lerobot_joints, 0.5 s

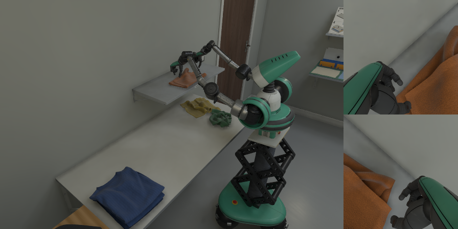R joints 103 5 -32 37 32 -88 10, 707 -142 432, 5 0 -100, 99 9 5, 22, tips 15 21 124, 15 73 125, 7 44 74, -10 40 66, -21 39 60. L joints 108 7 -49 35 48 -84 15, 708 114 435, 7 -1 -100, -99 11 -7, 23, tips 15 -20 125, 15 -73 126, 6 -44 74, -10 -40 66, -22 -39 60. Torso joints 261. Base. Camera -398 1482 1170, 55 -65 -53, -77 -64 -2
{"right_j1.pos": 103.1, "right_j2.pos": 5.2, "right_j3.pos": -31.8, "right_j4.pos": 37.0, "right_j5.pos": 32.2, "right_j6.pos": -88.4, "right_j7.pos": 9.7, "right_grip.pos": 23, "right_thumb_x.pos": 14.7, "right_thumb_y.pos": 20.8, "right_thumb_z.pos": 124.3, "right_index_x.pos": 14.8, "right_index_y.pos": 72.7, "right_index_z.pos": 125.3, "right_middle_x.pos": 6.6, "right_middle_y.pos": 43.7, "right_middle_z.pos": 74.0, "right_ring_x.pos": -9.9, "right_ring_y.pos": 40.4, "right_ring_z.pos": 65.9, "right_little_x.pos": -21.4, "right_little_y.pos": 39.1, "right_little_z.pos": 59.7, "left_j1.pos": 107.6, "left_j2.pos": 6.6, "left_j3.pos": -49.0, "left_j4.pos": 35.3, "left_j5.pos": 48.1, "left_j6.pos": -83.5, "left_j7.pos": 14.7, "left_grip.pos": 24, "left_thumb_x.pos": 14.8, "left_thumb_y.pos": -20.4, "left_thumb_z.pos": 124.8, "left_index_x.pos": 15.3, "left_index_y.pos": -72.9, "left_index_z.pos": 125.5, "left_middle_x.pos": 6.2, "left_middle_y.pos": -43.8, "left_middle_z.pos": 74.5, "left_ring_x.pos": -9.9, "left_ring_y.pos": -40.1, "left_ring_z.pos": 66.1, "left_little_x.pos": -21.6, "left_little_y.pos": -38.7, "left_little_z.pos": 59.6, "t1.pos": 260.9, "forward.pos": 0.0, "left.pos": 0.0, "turn_left.pos": 0.0}

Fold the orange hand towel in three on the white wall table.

{"right_j1.pos": 99.5, "right_j2.pos": 5.5, "right_j3.pos": -32.0, "right_j4.pos": 38.3, "right_j5.pos": 31.8, "right_j6.pos": -86.9, "right_j7.pos": 10.1, "right_grip.pos": 24, "right_thumb_x.pos": 14.9, "right_thumb_y.pos": 21.1, "right_thumb_z.pos": 123.9, "right_index_x.pos": 14.7, "right_index_y.pos": 73.2, "right_index_z.pos": 125.2, "right_middle_x.pos": 6.6, "right_middle_y.pos": 43.8, "right_middle_z.pos": 74.0, "right_ring_x.pos": -9.9, "right_ring_y.pos": 40.4, "right_ring_z.pos": 66.0, "right_little_x.pos": -20.9, "right_little_y.pos": 39.2, "right_little_z.pos": 59.0, "left_j1.pos": 104.5, "left_j2.pos": 7.1, "left_j3.pos": -49.1, "left_j4.pos": 35.6, "left_j5.pos": 47.3, "left_j6.pos": -80.7, "left_j7.pos": 14.5, "left_grip.pos": 24, "left_thumb_x.pos": 15.0, "left_thumb_y.pos": -19.9, "left_thumb_z.pos": 124.8, "left_index_x.pos": 15.2, "left_index_y.pos": -72.7, "left_index_z.pos": 125.5, "left_middle_x.pos": 6.2, "left_middle_y.pos": -43.8, "left_middle_z.pos": 74.6, "left_ring_x.pos": -9.9, "left_ring_y.pos": -40.3, "left_ring_z.pos": 66.0, "left_little_x.pos": -20.9, "left_little_y.pos": -38.6, "left_little_z.pos": 59.3, "t1.pos": 260.9, "forward.pos": 0.0, "left.pos": 0.0, "turn_left.pos": 0.0}
